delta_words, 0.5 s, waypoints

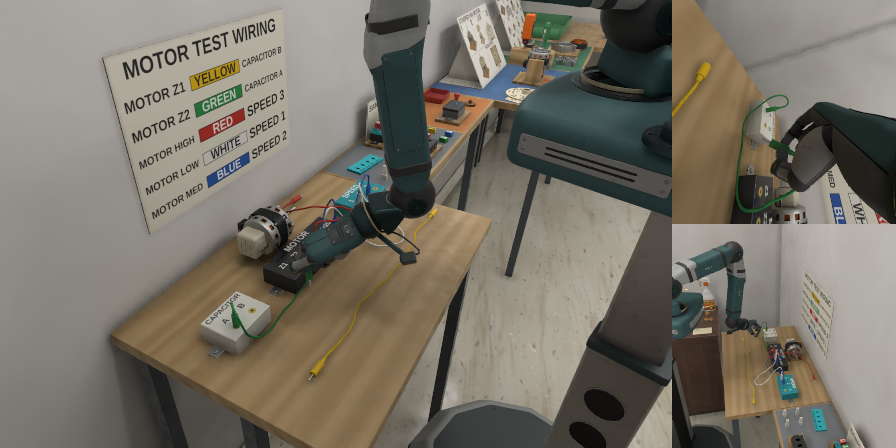R -55 551 666, -45 83 33, -81 -23 -54, 0, tips 18 36 106, 18 57 108, 7 45 62. Camera 1492, 0 56 83, 100 0 0

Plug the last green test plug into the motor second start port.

R left 3 up 4 away 94 tipaway 31 ccw 8 tipleft 5 open 1t502506498i502493497m500500500
